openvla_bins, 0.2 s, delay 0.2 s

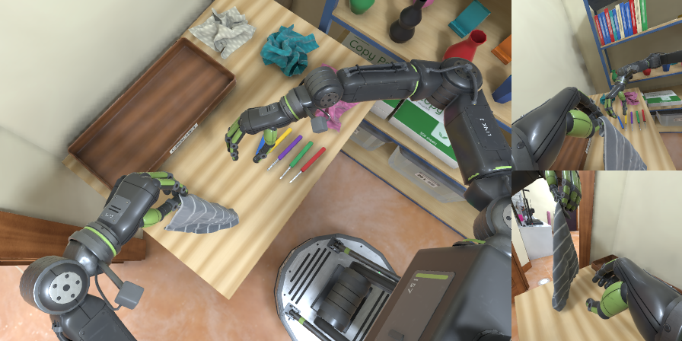R -20 -33 782, -29 72 62, -95 -18 -24, 33, tips 15 23 124, 21 71 125, 4 71 125, -13 72 122, -27 73 109. L -133 44 600, 44 -2 90, -22 97 13, 0, tips 15 -43 123, 20 -55 125, 5 -49 124, -13 -47 122, -28 -50 109. Base. Camera 933, 1 -25 -97

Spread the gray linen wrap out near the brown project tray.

128 128 128 128 128 128 87 128 128 128 128 128 128 128 128 128 128 128 128 128 128 128 128 128 128 128 128 128 0 128 128 128 128 128 128 128 128 128 128 128 128 128 128 128 128 128 128
